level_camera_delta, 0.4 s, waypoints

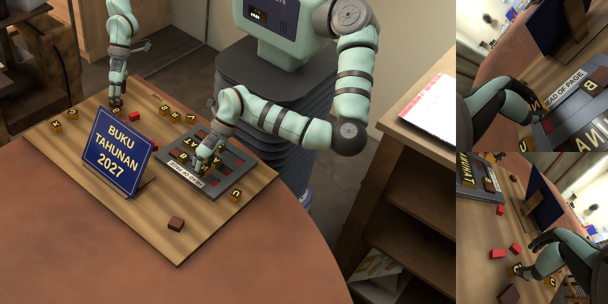R -244 932 1133, 0 100 0, -18 0 -98, 42, tips 13 12 105, 17 67 106, 4 67 105. L 18 943 873, 3 100 5, 62 -5 78, 25, tips 13 -21 104, 17 -58 105, 3 -59 105. Base. Camera 1771, 6 71 70, 100 -9 0

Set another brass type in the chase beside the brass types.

R500500501500500500501t500500500i500500500m500500500 L548505545501500499485t501487497i500509498m500505499 B500501500
